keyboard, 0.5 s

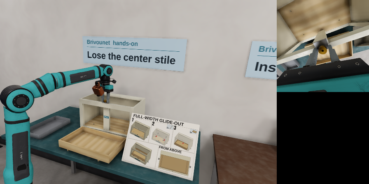R -226 398 1214, 0 100 0, 89 0 -47, 36. Base. Camera 687, 1 26 97, 100 -4 0

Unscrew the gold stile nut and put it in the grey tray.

> r1 q3 x36
